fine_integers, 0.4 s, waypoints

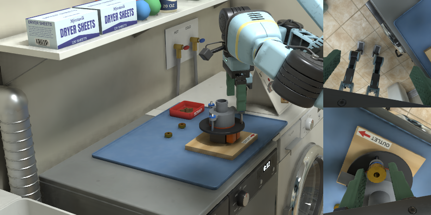R 332 -369 152, 0 0 -100, 1 100 0, 36. L 432 -20 306, 0 0 -100, 0 -100 0, 110. Base. Camera 735 1301 794, -8 -93 -35, -99 10 -5
33234,-36945,15230,83,31409,-17,3613,43159,-2039,30589,31416,1,0,11000,0,0,0

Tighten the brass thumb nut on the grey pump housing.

33250,-36944,15218,-13884,28167,-17,3613,43163,-2037,30594,31416,8,-1,11000,3,14,-1
